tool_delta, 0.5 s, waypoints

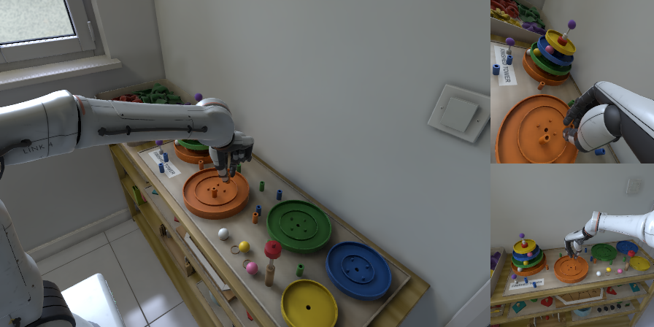R -47 564 682, 3 100 0, 24 -1 97, 4, tips 22 53 176, 33 77 177, 8 81 178, -15 61 79, -31 60 72. Base. Camera 663, 1 61 79, 100 -2 0

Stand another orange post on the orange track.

R511491520501502487496t498514495i499494498m500490495r500500500l501500500 B499500500
